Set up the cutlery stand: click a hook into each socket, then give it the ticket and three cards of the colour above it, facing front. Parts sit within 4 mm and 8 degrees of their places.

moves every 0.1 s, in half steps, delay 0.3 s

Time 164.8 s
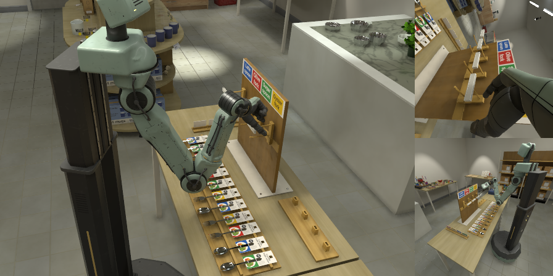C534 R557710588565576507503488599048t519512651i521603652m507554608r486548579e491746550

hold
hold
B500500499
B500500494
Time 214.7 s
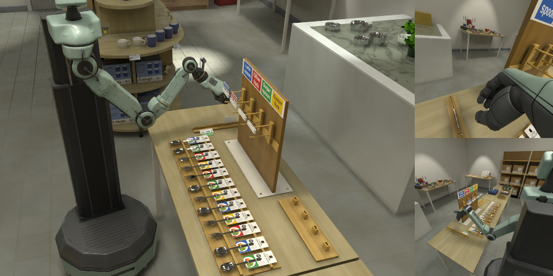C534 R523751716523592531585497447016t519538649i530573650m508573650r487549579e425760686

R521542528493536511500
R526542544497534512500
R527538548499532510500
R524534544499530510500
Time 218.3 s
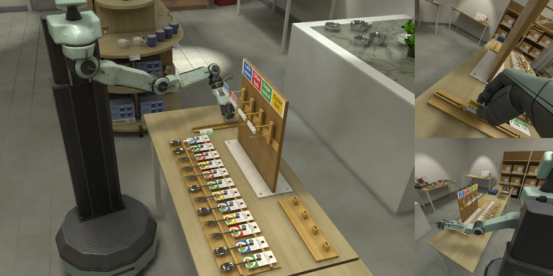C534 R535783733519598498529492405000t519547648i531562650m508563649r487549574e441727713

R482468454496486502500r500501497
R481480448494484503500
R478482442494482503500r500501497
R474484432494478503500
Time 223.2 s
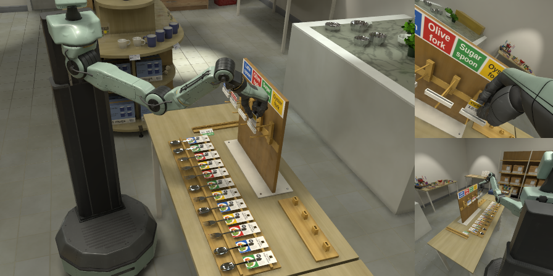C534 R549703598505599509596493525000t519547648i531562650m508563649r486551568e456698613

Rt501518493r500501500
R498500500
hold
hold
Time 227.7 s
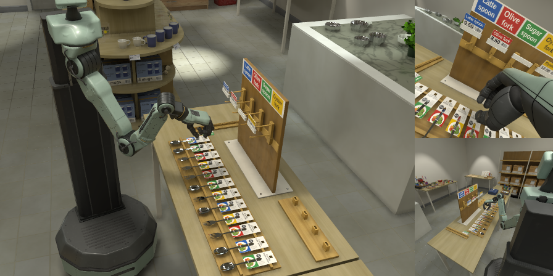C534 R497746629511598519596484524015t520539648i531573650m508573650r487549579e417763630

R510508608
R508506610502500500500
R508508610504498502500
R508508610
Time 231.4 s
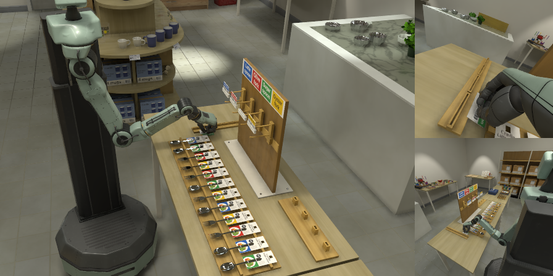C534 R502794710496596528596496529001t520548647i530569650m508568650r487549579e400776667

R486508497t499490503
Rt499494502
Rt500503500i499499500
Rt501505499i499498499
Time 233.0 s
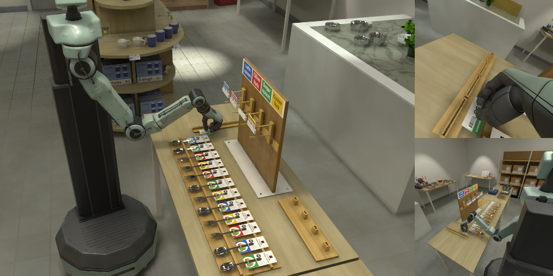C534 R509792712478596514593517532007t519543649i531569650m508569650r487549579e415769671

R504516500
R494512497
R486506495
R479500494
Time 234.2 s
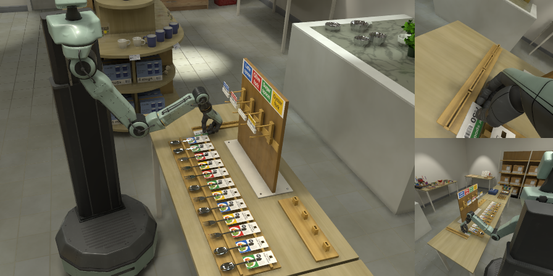C534 R504795710470595506591527533007t519543649i531569650m508569650r487549579e419766673

R467502491
R467500491
R465500489
R467500489
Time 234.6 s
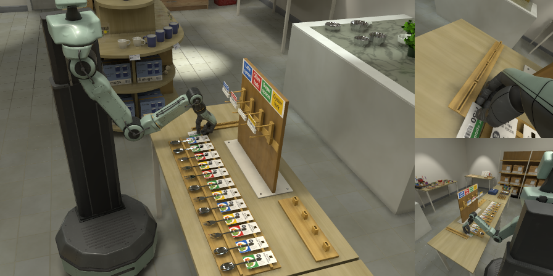C534 R496795708470595506591527533007t519543649i531569650m508569650r487549579e413770672

R467500489
R467500491
R469502491
R477502494
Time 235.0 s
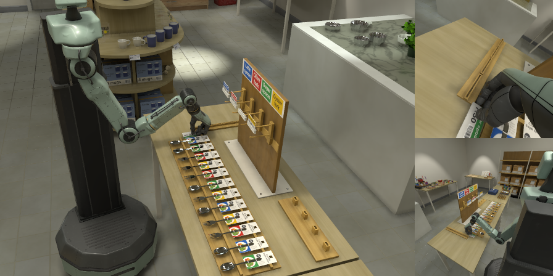C534 R489795706470595506591527533007t519543649i531569650m508569650r487549579e407773670

R487500495t500501500
R494500499
hold
hold
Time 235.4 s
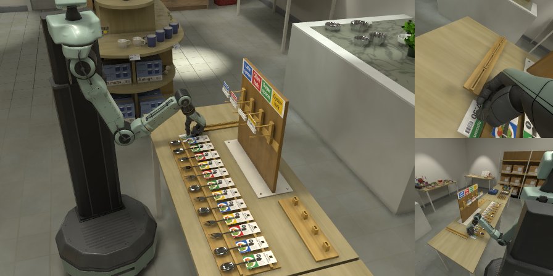C534 R483795704469595506591527533007t519543649i531569650m508569649r487549579e402775669

hold
R502500500498500498500m500500501
R504500502495500494500
R505500506493502489500
R505500508491502485500
R503502506491500485500
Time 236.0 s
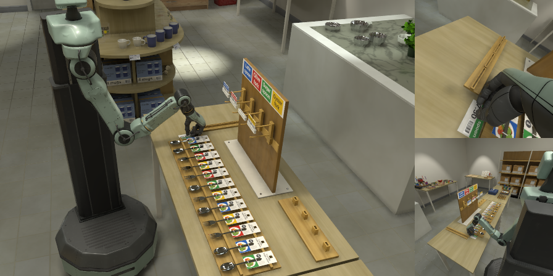C534 R482795704470595505591527533006t520544649i531569650m508569650r487549579e401775669

R498506504493498485500m500501500
R492506501495498488500
R488504497
R484504498500502500500
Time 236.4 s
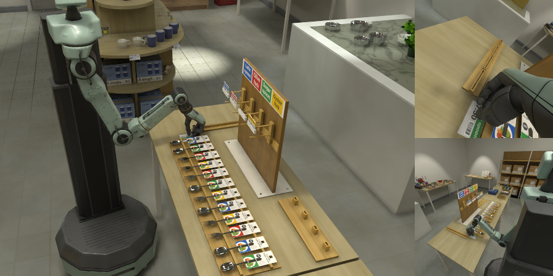C534 R484795705479598500593520530006t520544649i531569650m508568650r487549579e398776670

R482504496500504500500
R473502494500504500500
R467502493500504502500m500502501
R465502491500506502500
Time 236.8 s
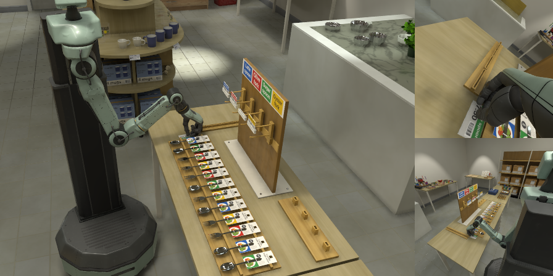C534 R482796705485599497594515530006t520544649i531569650m508568649r487549579e393778669

R465502491500506502500
R465504491500506502500
R465504491500506502500m501502501
R463502493500506502500
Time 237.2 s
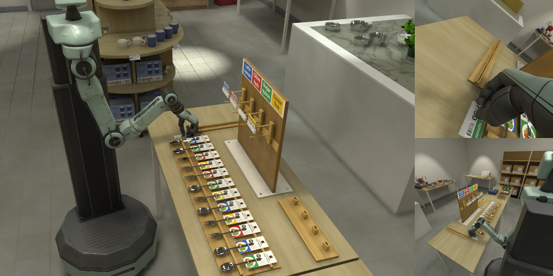C534 R476796703485599498595515527006t520544649i531569650m508568649r487549579e388779668

R463502493500508502500
R463504495500508500500
R463504495500506500500
R463502495500506502500m500502502
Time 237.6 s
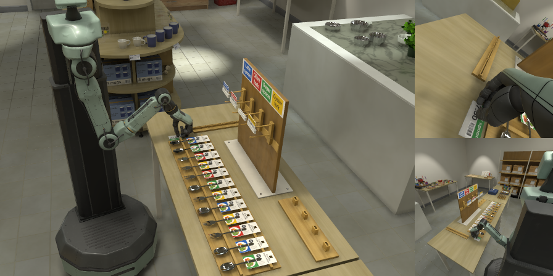C534 R468796701485599498596515522006t520544649i531569650m509569649r487549579e381780666

R463502495500508502500
R463504495500508502500m499501501
R463504495500506502500
R463504495500506502500
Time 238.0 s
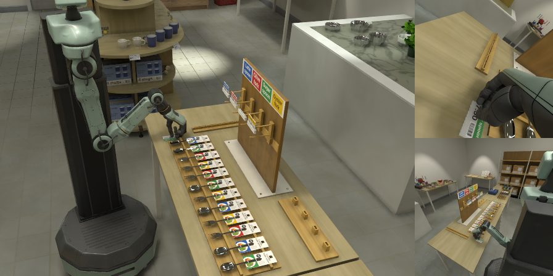C534 R460796700485599499597515517006t520544649i531569650m509569650r487549579e374781663

R467504495500506502500
R476504496500506502500
R486504497
R492504499m501502501
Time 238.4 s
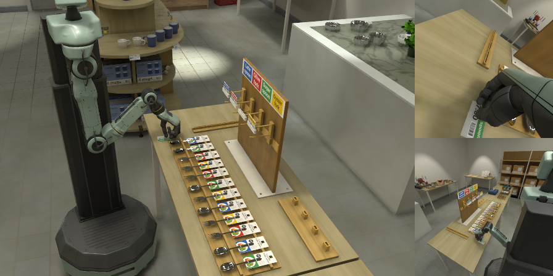C534 R453796699485599500598514512006t520544649i531569650m508569650r487549579e367781660

hold
hold
hold
R496504500
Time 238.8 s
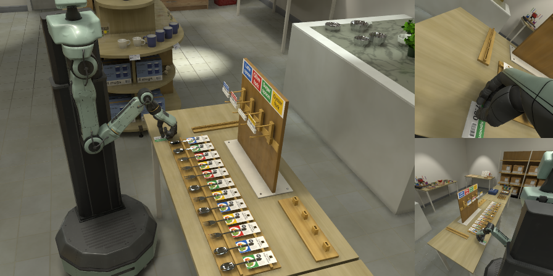C534 R449796698485599500598515509006t520544649i531569650m508569650r487549579e364781659

R492504499
R484504496
R479502494
R477502492
R475504492
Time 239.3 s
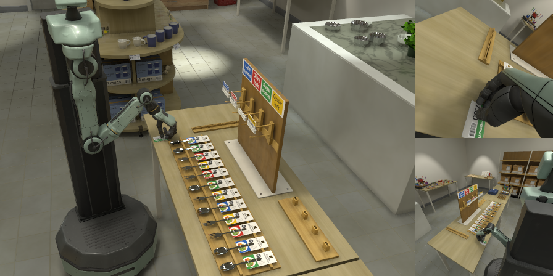C534 R448796698485599500598515510006t520544649i531569650m508569650r487549579e363781659

R475504494
R477504494m500502501
R482504496
R488504497
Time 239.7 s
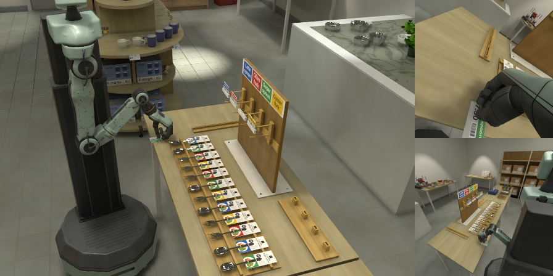C534 R443796697485599500598515510006t520544649i531569650m508569650r487549579e359781656

hold
Rm500501501
R500502498
R500498500
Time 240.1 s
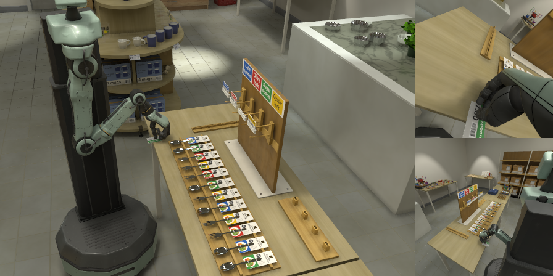C534 R440796696485599500598515510006t520544649i531569650m508569650r487549579e355780654

R502494500
R504486502
R508476503m500499499
R512470503
R512476503
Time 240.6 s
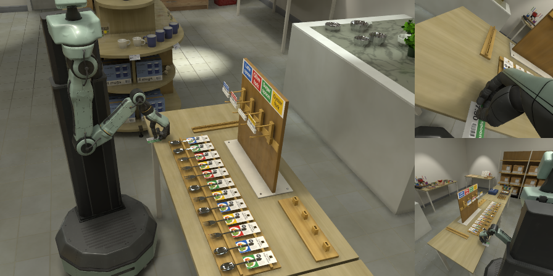C534 R440795696485599500598515509007t520544649i531569650m508570651r487549579e356781655

R508484503
R502492502
hold
hold
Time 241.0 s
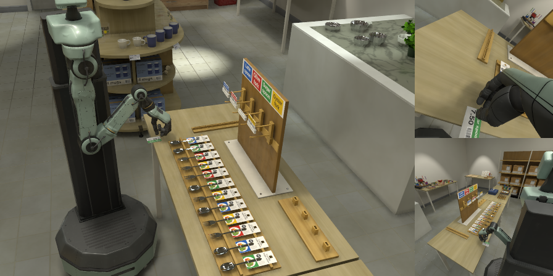C534 R443790696485599500598515509006t520544649i531569650m508569650r487549579e362781658

hold
Rt499494501i500508503m499496497
Rt499477503i499526505m498485482
Rt500462502i495540502m499480460
Rt501453497i491539497m501489451
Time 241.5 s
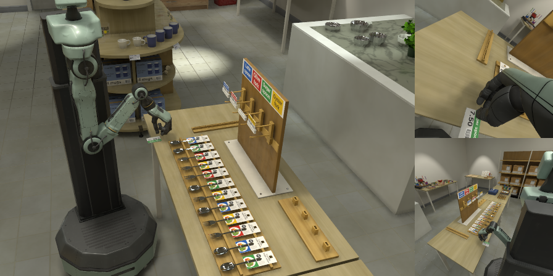C534 R443789697485599500598515509006t520544649i531569650m508569650r487549579e363781658

Rt501465496i493530494m501500462
Rt500480496i494516495
Ri497507498m500502494
hold
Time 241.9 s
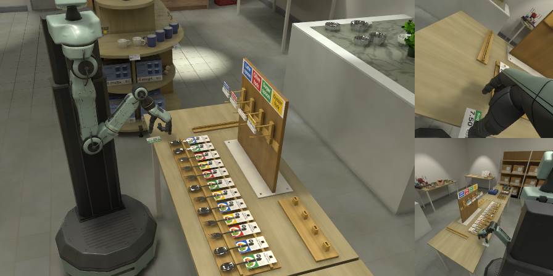C534 R443789697485599500598515509063t519500650i524614652m507550601r487549579e363781658

hold
R500496500
R500486500e502488502
R500474500e500474500
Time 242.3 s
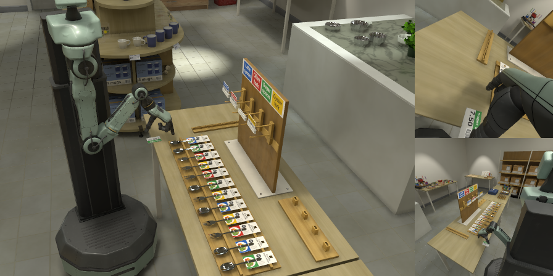C534 R443789697485599500598515509083t519487647i520625648m508553590r487549579e363781658

R500466500e500462500
R500458500e502460502
R500450500e509460505
R500454500e506460503
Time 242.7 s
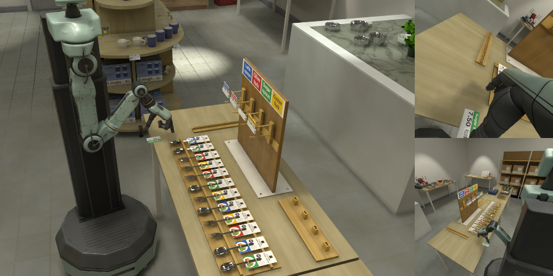C534 R443784697485599500598515509083t519487647i520625649m508553590r487549579e363779658

R500460500e502460500
R500462498e500460500
R500460498e500460500
R500460500e502460502
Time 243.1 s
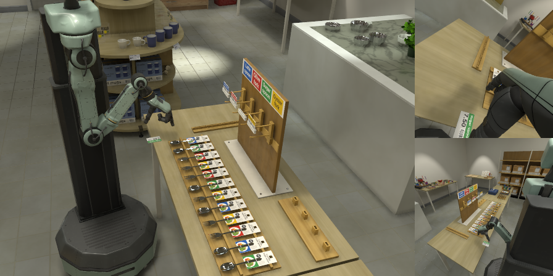C534 R443774697485599500598515509083t519487647i520625649m508553590r487549579e365770659

R500462500e500460500
R500464500e498460500
R498462500e500460500
R498462500e500460500
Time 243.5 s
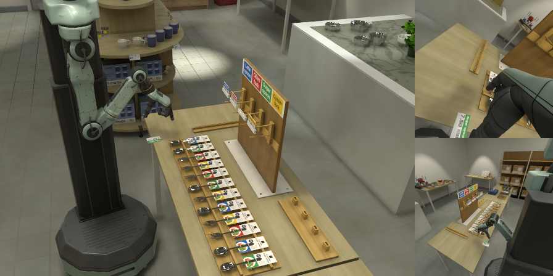C534 R443765696485599500598515509083t519487647i520625649m508553590r487549579e365761659

R500462500e500460500
R500460500e502460500
R500462500e502460500
R500464500e500460500
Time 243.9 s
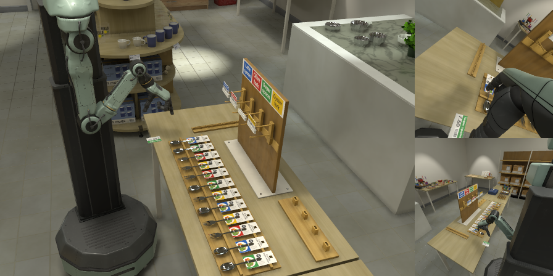C534 R443757696484599500598515509083t519487647i520625649m508553590r487549579e364753659

R500464500e500460500
R500462500e500460500
R500460500e500460500
R500464500e498460498
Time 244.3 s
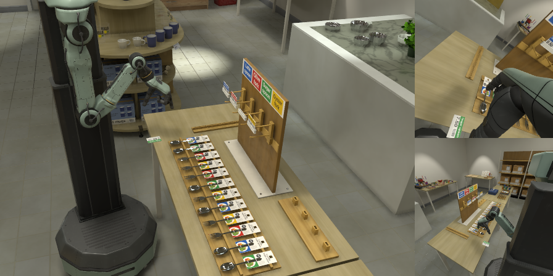C534 R443748697484599500598515509083t519487647i520625649m508553590r487549579e364744659

R500472500e494460497
R500482500e494470497
Re498486498
hold
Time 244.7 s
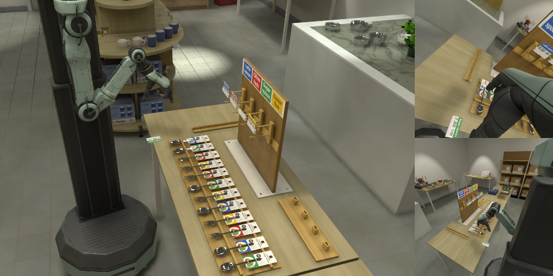C534 R443740697484599500598515509083t519487647i520625649m508553590r487549579e364735659

R500498500
hold
hold
hold
B504500498
